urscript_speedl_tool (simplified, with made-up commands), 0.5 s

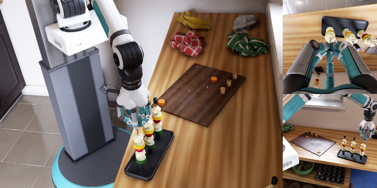R -80 748 865, -1 100 0, 95 1 30, 10, tips 0 -12 146, 11 -4 146, 7 10 146, -8 11 146, -12 -4 146. Base. Camera 1797, -5 59 81, 100 8 0

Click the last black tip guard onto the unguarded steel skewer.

speedl(in_tool([0.002, 0.000, 0.026, 0.00, 0.00, 0.00]), a=5)
rq_move(255)
set_thumb([-0.002, 0.001, -0.003])
set_index([-0.002, 0.003, -0.004])
set_middle([-0.001, -0.004, -0.003])
set_ring([-0.001, -0.006, -0.005])
set_little([0.008, 0.000, -0.008])
set_base([0.000, 0.000, 0.000])
